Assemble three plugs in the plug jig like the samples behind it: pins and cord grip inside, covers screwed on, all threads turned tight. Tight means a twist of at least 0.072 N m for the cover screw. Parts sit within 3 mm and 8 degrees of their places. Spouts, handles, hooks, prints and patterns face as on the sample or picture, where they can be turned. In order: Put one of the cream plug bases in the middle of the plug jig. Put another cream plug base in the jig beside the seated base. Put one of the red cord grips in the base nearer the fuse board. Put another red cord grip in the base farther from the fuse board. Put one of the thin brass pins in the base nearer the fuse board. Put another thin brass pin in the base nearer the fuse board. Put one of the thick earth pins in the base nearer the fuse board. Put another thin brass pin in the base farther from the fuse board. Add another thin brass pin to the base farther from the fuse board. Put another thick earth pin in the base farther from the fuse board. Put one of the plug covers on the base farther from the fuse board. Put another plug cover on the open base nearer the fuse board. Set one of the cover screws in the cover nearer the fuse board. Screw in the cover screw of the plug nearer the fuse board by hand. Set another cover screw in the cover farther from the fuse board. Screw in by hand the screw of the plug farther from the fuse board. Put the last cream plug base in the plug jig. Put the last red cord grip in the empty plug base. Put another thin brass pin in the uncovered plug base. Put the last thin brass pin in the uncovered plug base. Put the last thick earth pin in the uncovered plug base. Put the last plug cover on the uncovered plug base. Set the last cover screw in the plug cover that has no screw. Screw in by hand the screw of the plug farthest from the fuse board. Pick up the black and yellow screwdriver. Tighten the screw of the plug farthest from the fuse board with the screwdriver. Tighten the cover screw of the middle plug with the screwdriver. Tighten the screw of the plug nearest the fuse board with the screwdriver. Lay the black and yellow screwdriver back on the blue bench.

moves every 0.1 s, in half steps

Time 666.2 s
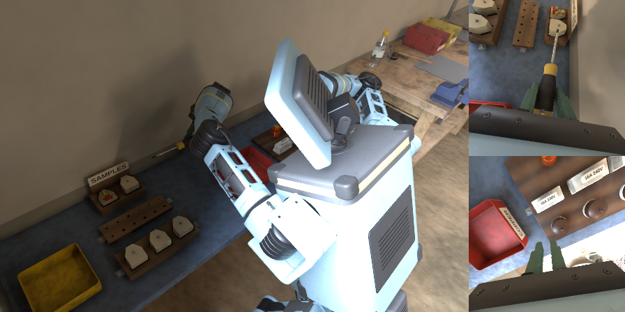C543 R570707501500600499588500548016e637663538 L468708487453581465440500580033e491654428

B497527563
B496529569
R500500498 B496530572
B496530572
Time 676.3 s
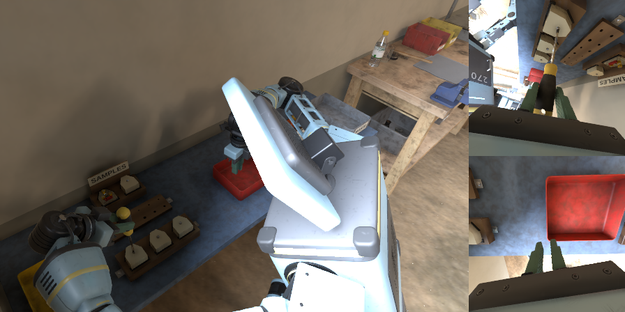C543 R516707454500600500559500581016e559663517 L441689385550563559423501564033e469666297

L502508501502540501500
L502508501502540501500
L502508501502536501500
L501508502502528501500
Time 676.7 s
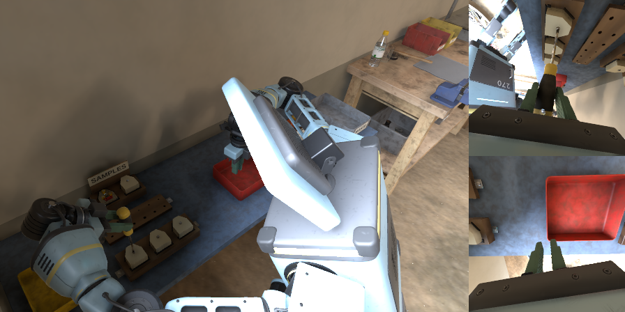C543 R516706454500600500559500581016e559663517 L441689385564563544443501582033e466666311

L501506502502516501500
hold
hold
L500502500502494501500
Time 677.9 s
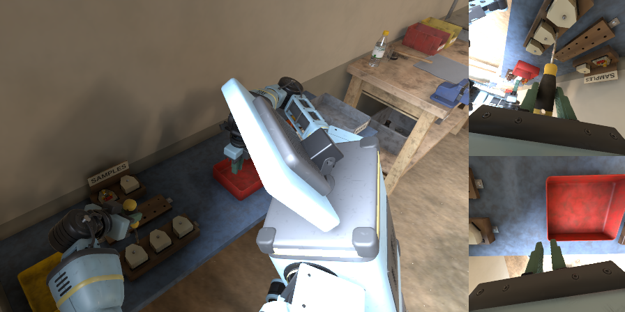C543 R516706454500600500559500581016e559663517 L445685389528563573407500536033e472663288

L514500516500438500500
L514500516500438500500e529464454
L513500514500440500500e527446470
L513498512500446500500e523440484
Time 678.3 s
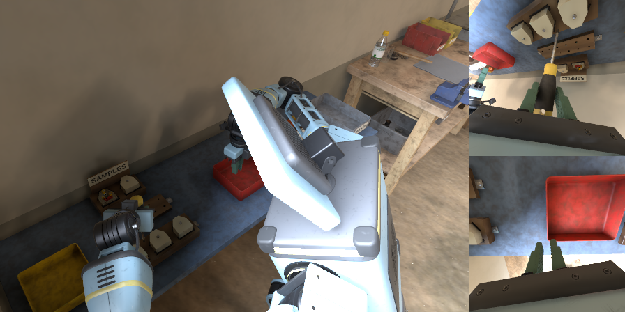C543 R516707454500600500559500581016e559663517 L448685392493563577400499491033e479656277

L511500511501454498500e517444499
L509496511501456498500e512446508
L510500509501458498500e505464512
L510500509500458500500e495484519
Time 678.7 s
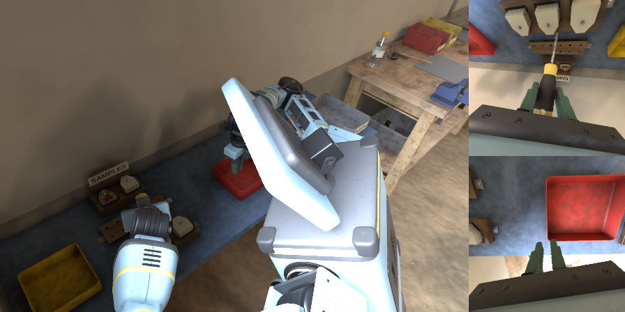C543 R516706454500600500559500581016e559663517 L451685394470563571408500461033e481645278

L508500508500456500500e484502527
L509500511500448500500e473510544
L511498513500440500500e469496566
L513496514502438501500e474476586
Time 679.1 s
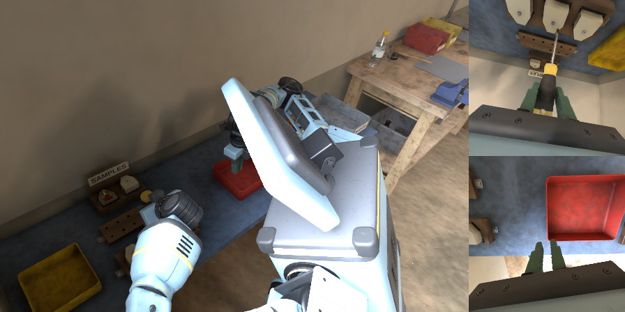C543 R516706454500600500559500581016e559663517 L453685396448563557426500432033e476645288

L515500513502442501500e482464593
L512506510500456500500e487474575
L505508504500474500500
L502506501500488500500
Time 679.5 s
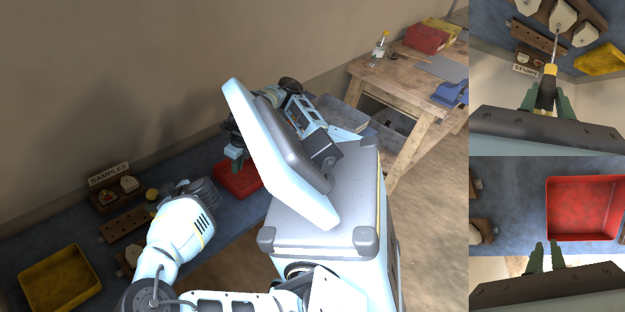C543 R516707454500600500559500581016e559663517 L455686399431563537453500412033e473640303

hold
hold
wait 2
L498502499
L498506499
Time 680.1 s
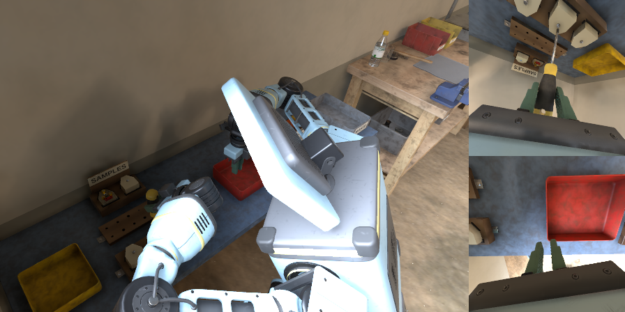C543 R516706454500600500559500581016e559663517 L455686399431563536453500412033e473640304

L500508500
L500508500
L500510500
L500510500
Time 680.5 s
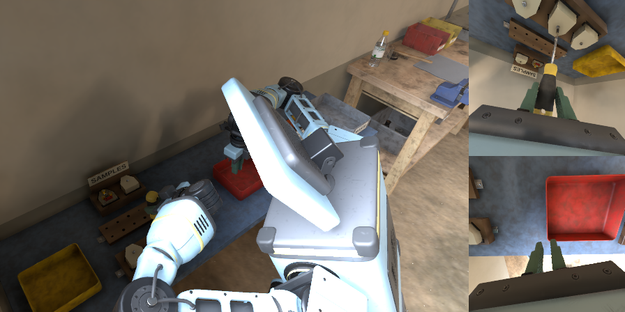C543 R516707454500600500559500581016e559663517 L455688399431563536453500412033e473641304

L500508500
L500506500
L500506500
hold
hold
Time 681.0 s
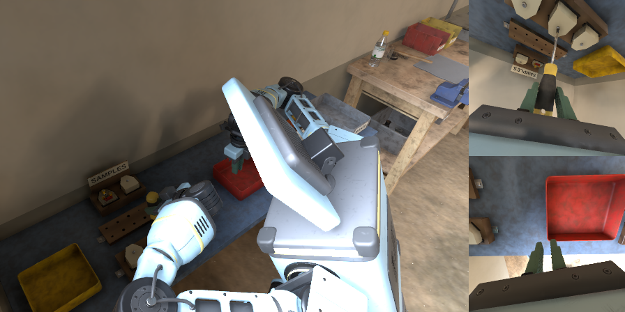C543 R516706454500600500559500581016e559663517 L455689399431562537453500412032e472642304

L500506500499508498500
L500506500499520498500
L500508500500530500500
L500510500500536500500e508518448
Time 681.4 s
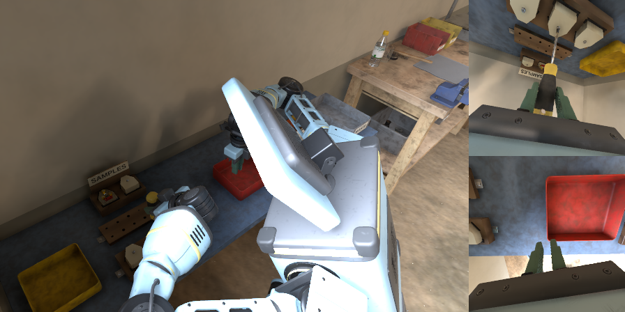C543 R516706454500600500559500581016e559663517 L455689399438562548439500420033e473644299

L499510502499538498500e511514447
L499510502499538498500e511518453
L501510502498540499500e512516458
L501510502498540499500e511516461
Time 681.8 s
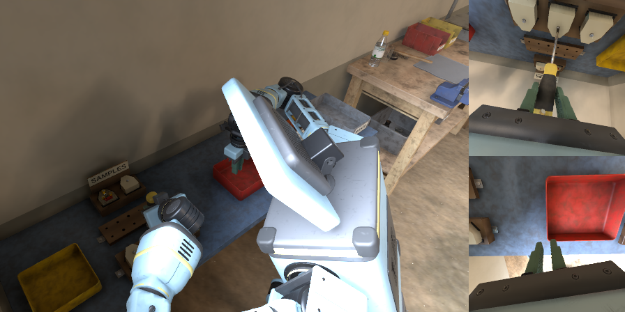C543 R516707454500600500559500581016e559663517 L456689399454562563419500441033e476647288

L499510502499538498500e511510470
L500510500499538498500e510510474
L502510501498540499500e508508479
L502510501498540499500e504510485
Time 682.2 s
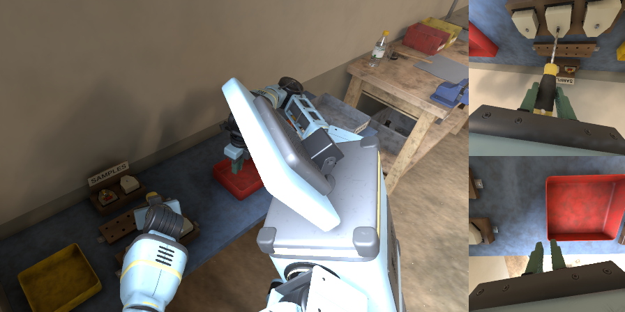C543 R516706454500600500559500581016e559663517 L456689399474562574406500467033e478649282

L500510500498538499500e500514492
L499508502500538500500
L502508501500534500500
L502508501500526500500
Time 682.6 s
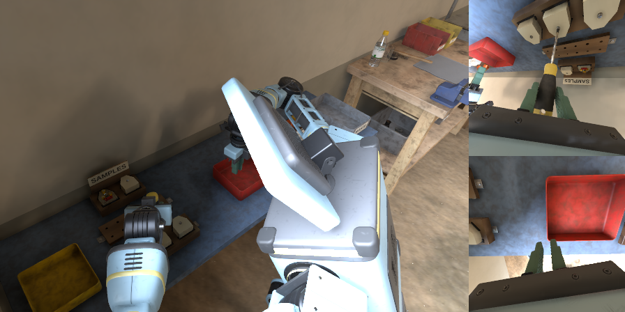C543 R516707454500600500559500581016e559663517 L456689399493562578400500491033e477653281

L499508502500516500500
L499508502
hold
hold
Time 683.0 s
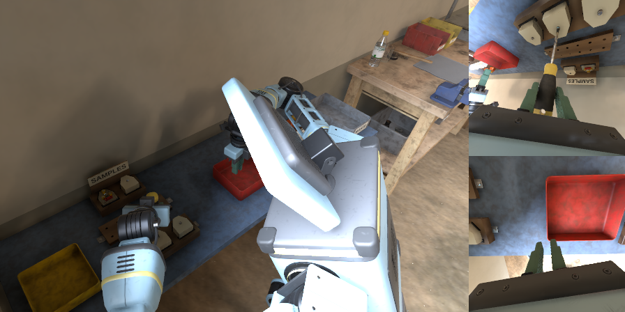C543 R516706454500600500559500581016e559663517 L456689399497562578400500495033e477655281

L499508502500512500500
L502508501500522500500
L502510501500530500500
L502510501500536500500
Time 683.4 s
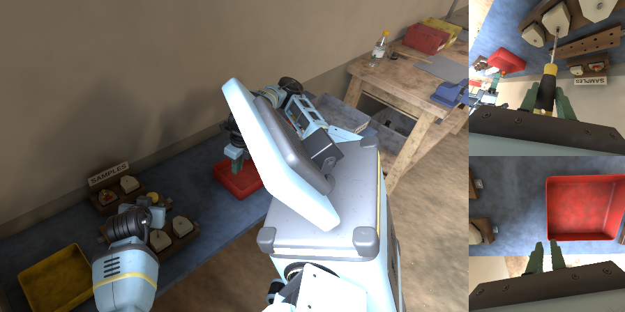C543 R516706454500600500559500581016e559663517 L456689399507562578400500509033e475659282

L502510501500540500500
L502510501500540500500
L502510501500540500500
L502510501500542500500
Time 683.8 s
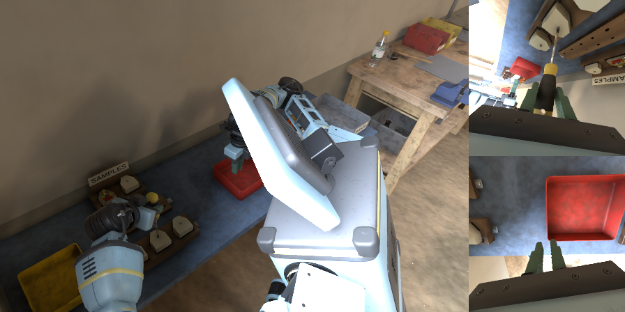C543 R516706454500600500559500581016e559663517 L457689399529562573407500536032e472664288

L502510501500542500500
L502510501499540502500e485504546
L502510501499540502500
L502510501500540500500
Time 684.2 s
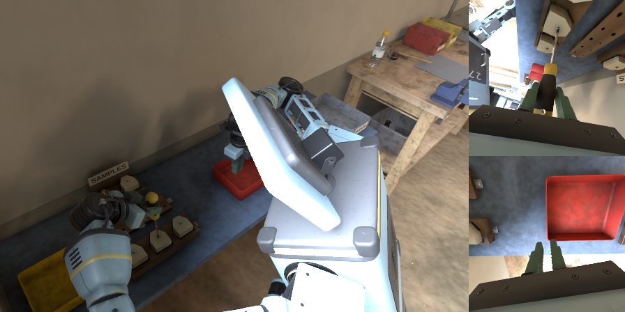C543 R516706454500600500559500581016e559663517 L457689399550562560423500564032e469666298

L502510501500540500500
L502510501500540500500
L502510501502534501500
L502510501502528501500
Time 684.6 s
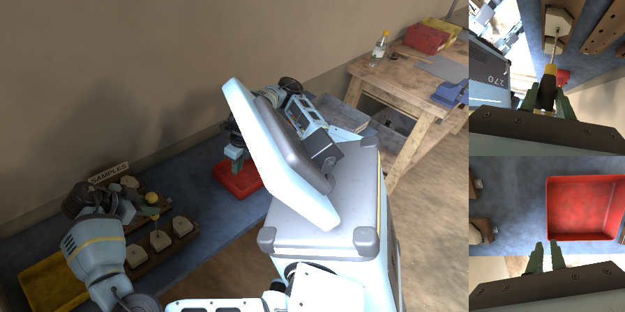C543 R516707454500600500559500581016e559663517 L457689399563562546440501580032e466666310

hold
L502510501500508500500
hold
hold
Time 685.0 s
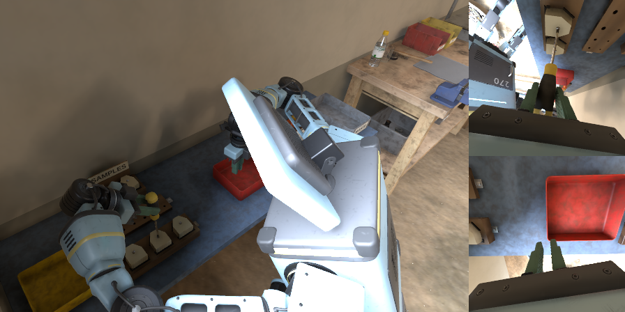C543 R516706454500600500559500581016e559663517 L457689399566562542446500584032e466667313

L501504502500492500500
L501498502500484500500
L503486503500482500500
L505472505500478500500
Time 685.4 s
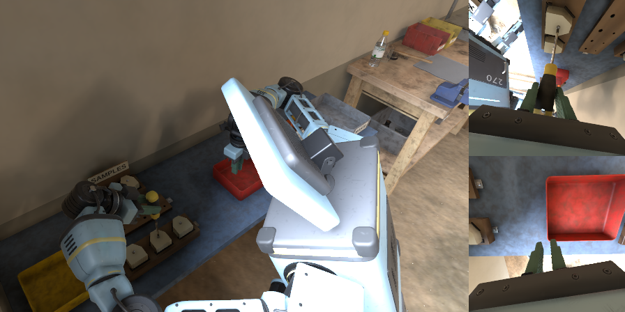C543 R516707454500600500559500581016e559663517 L458687399561563549437501578032e466666309

L511476513502462501500
L517488519502448501500e516484428
L520494518500442500500
L519496520500440500500
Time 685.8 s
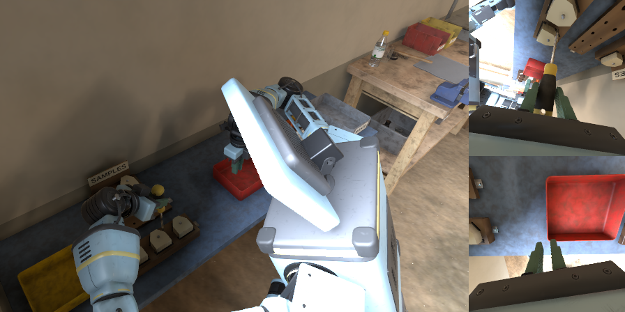C543 R516706454500600500559500581016e559663517 L461685403538563568413500548032e469663296

L519500522500438500500
L517500521500440500500
L515498519500446500500
L516498517501454498500e523422494
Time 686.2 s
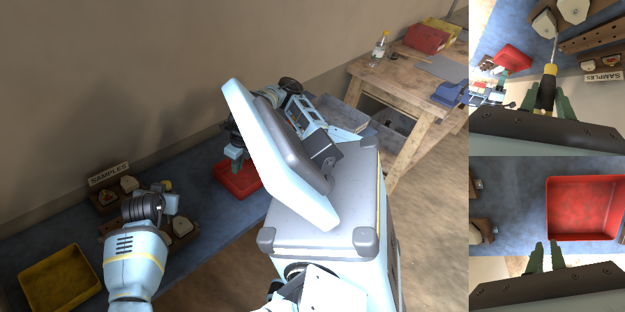C543 R516706454500600500559500581016e559663517 L465685408506563578400500508032e474654288

L515498514501458498500
L513498512500460500500
L511500511500462500500
L511500511499464498500e506466524
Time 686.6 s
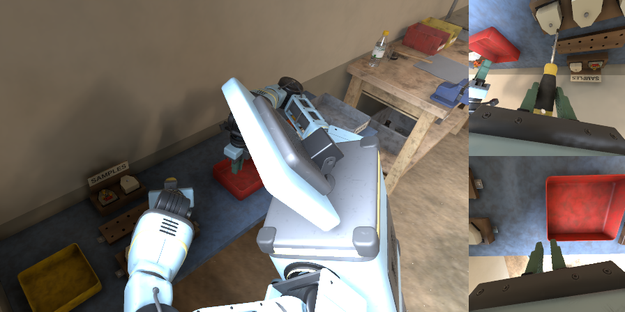C543 R516706454500600500559500581016e559663517 L468685410484563576402500480032e479636291

L513500512499460498500e489500530
L513502514500454500500e478516540
L511500513502456501500e480512548
L507504510502468501500
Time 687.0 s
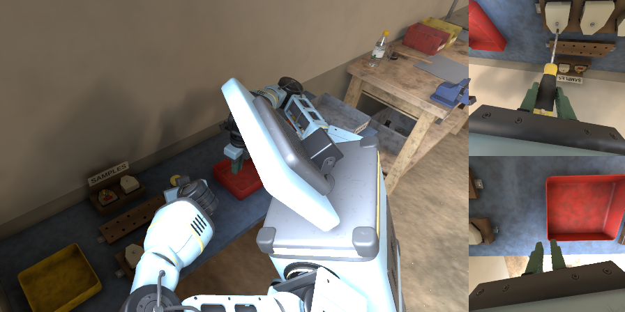C543 R516706454500600500559500581016e559663517 L471685413462563568412500452032e476637299

L505506505500480500500
L501504502
hold
L500500500
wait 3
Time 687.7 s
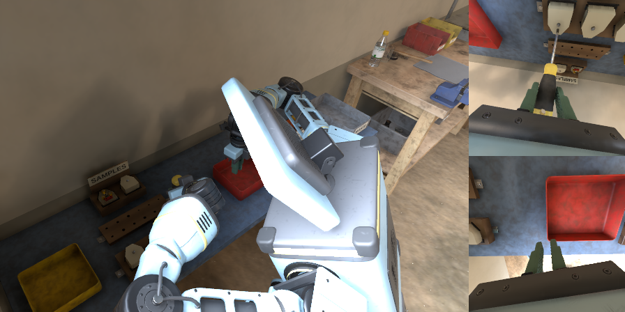C543 R516707454500600500559500581016e559663517 L471686413459563566415500447032e475637303

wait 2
L500502500
L502506499502500501500
L502508499
L500508500
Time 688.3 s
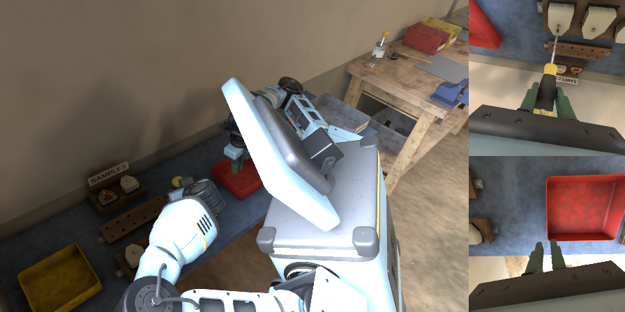C543 R516707454500600500559500581016e559663517 L472687413458562566415500447032e474638303

L500510500
L500510500
L502508501
L500506500
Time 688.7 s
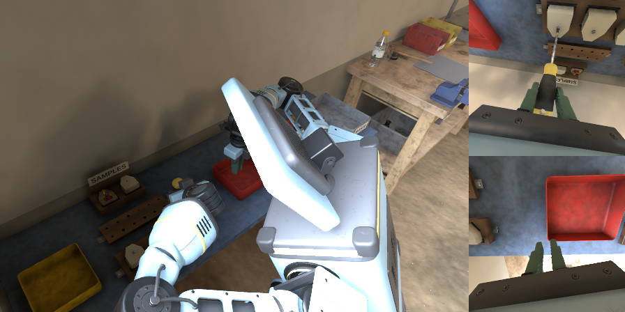C543 R516706454500600500559500581016e559663517 L472689413458562566415500447032e474639303

hold
L500504500
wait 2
L500506500500510500500
L500506500500520500500
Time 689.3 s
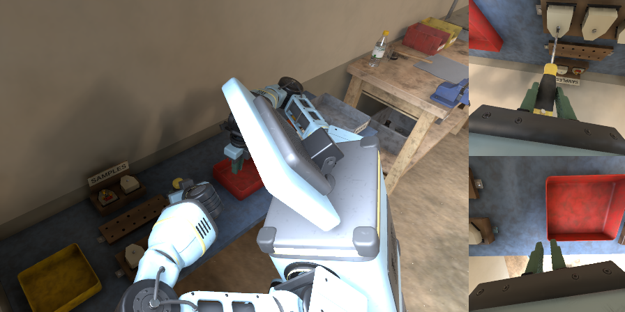C543 R516707454500600500559500581016e559663517 L472689413461562568413500451032e474640302

L499508502501530498500e506506473
L499510502499536498500
L502510501498538499500
L502510501498538499500
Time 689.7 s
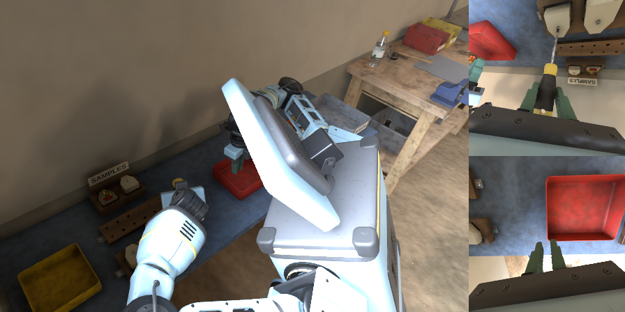C543 R516707454500600500559500581016e559663517 L472689413480562576403500475033e475641296

L502510501499538498500
L500508500498538499500e494522490
L502508501498538499500e484552491
L502508501500540500500
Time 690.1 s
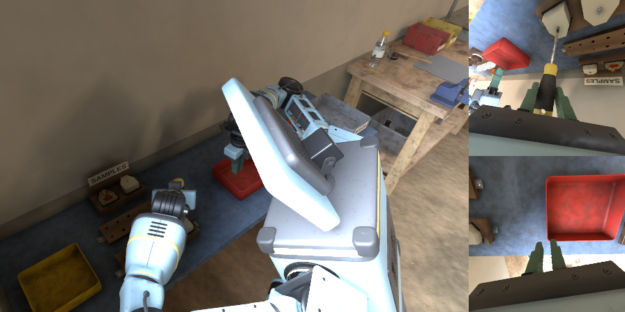C543 R516707454500600500559500581016e559663517 L472689414499563578400500499033e474646293

L502508501500540500500
L502510501500540500500
L502510501500540500500
L502510501500540500500
